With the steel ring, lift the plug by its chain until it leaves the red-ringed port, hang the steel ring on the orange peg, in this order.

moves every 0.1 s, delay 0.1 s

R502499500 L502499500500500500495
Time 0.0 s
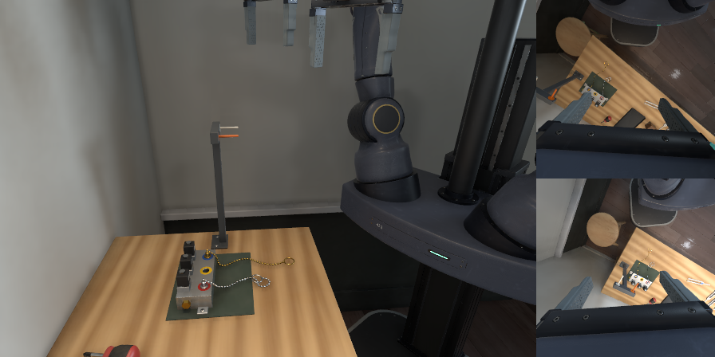C525 R500506434500600500563500422110e561471477 L528513377500600500562500422110e604471368

L499504500500502500500
L495513500500505500483
L489527499499510500500
L483541498499515500469
L480552498499519500500
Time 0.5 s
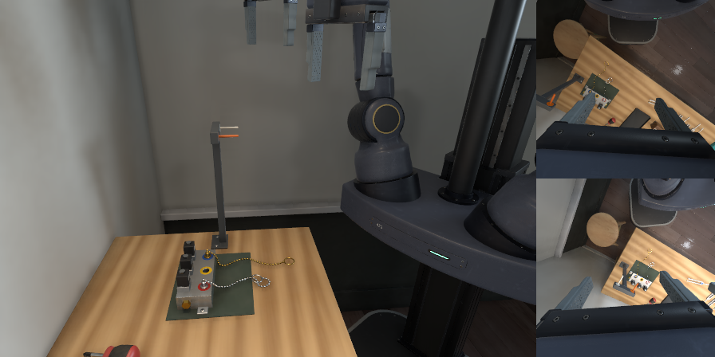C525 R500506434500600500563500422110e561471477 L525521376500600499554499416090e602472368

L479556497499520500482
L479559497499521500500
L479559499499521500487
L480559500498521500500
L480558502498520500487
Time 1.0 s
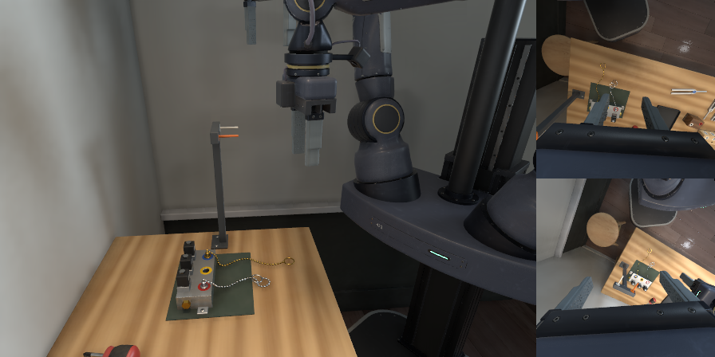C525 R500506434500600500563500422110e561471477 L512554375501600497517497401052e587479366

L479558504499520501500
L478559505499520501496
L479557506499519501500
L479558508499519501500
L480557509499519501500
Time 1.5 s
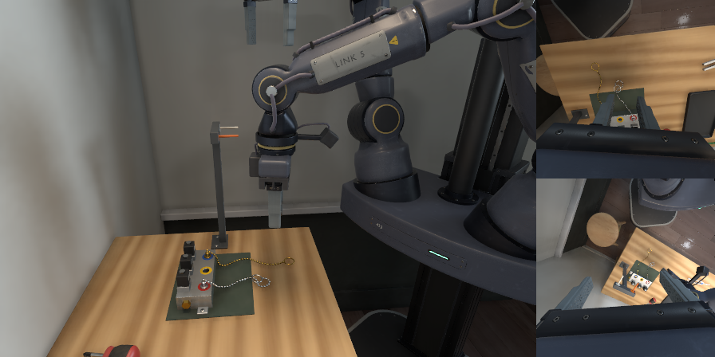C525 R500506434500600500563500422110e561471477 L502581377500600495485495401036e574489367

L482558509499518501500
L486553508499515501500
L490545506500509501500
L494533504500504501500
L497522502
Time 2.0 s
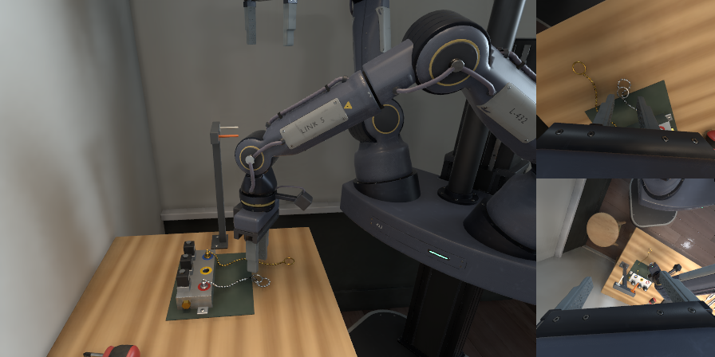C525 R500506434500600500563500422110e562471477 L493609381498600494461494408036e559506369

L499512501
hold
hold
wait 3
L502499500
L502498500
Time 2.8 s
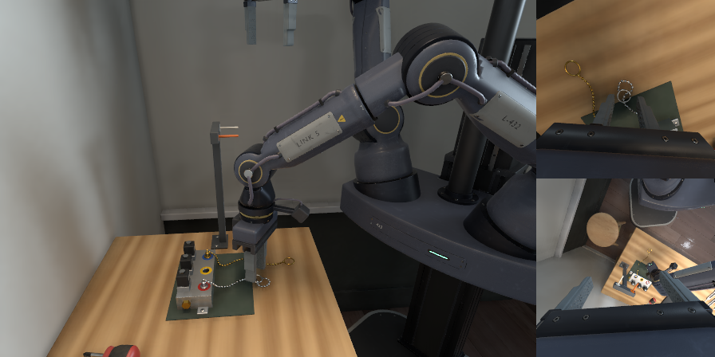C525 R500506434500600500563500422110e562471477 L493613382497600494461493408036e557510370

hold
hold
hold
L502500500
L502502500
L501504501
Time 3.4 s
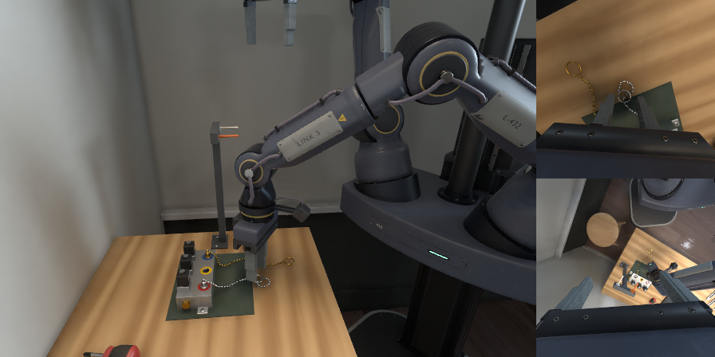C525 R500506434500600500563500422110e561471477 L493613382498600494461493408036e557510370

L501505501
L501504501
L501504501
L501504500
L501503500
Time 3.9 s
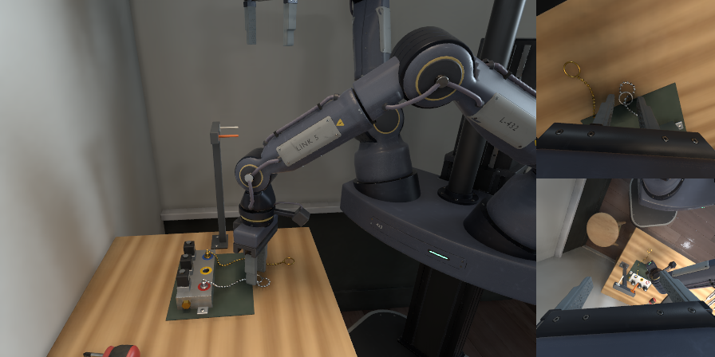C525 R500506434500600500563500422110e561471477 L493616382497600494461493408036e556511370

L501502500
L501502500
hold
L502501500
L502501500
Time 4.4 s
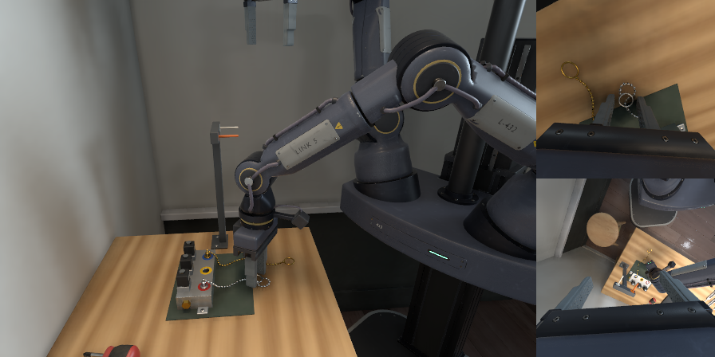C525 R500506434500600500563500422110e562471477 L493617382497600494461493408036e556512371

L501501500
L501501500
L501501500
L501499500
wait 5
L501500499500500500495
L501501499500500500477
hold
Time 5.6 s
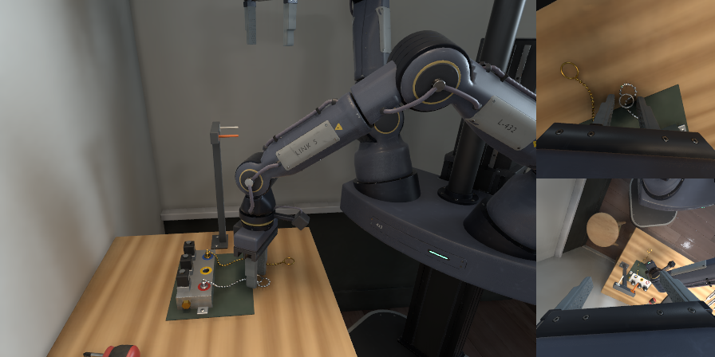C525 R500506434500600500563500422110e561471477 L493618382498600494461493408036e556512371

hold
L501500499
hold
hold
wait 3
Le501499507
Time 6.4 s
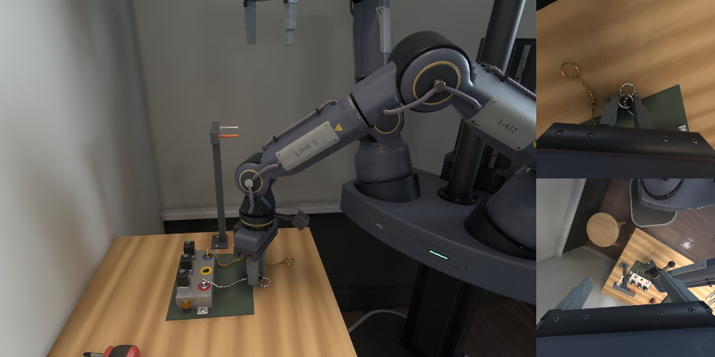C525 R500506434500600500563500422110e561471477 L493618383498600494461494408023e556513370

Le502497519
Le503497528
Le503499532
Le503501532
Le503503532
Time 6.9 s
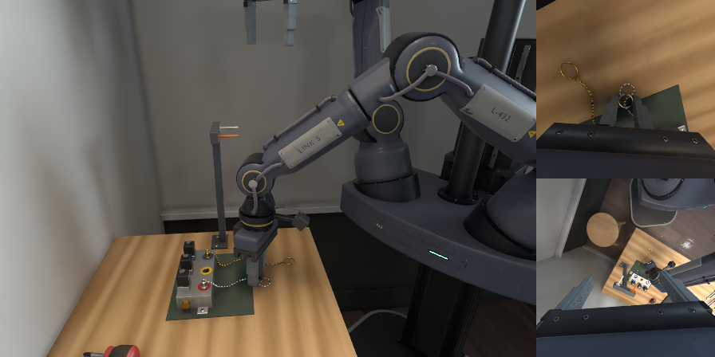C525 R500506434500600500563500422110e561471477 L493618382498600494461494408023e556512380

Le504505532
Le504508531
Le504510531
Le505512531
Le504515530
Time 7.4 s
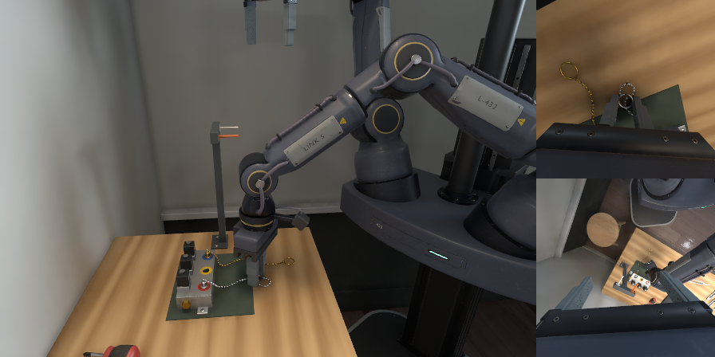C525 R500506434500600500563500422110e561471477 L493618382498600494461494408023e558514395

L501495500500500501500e505510523
L500487499
L496473497500499506500
L488458494500499515500
L480449490500498524500
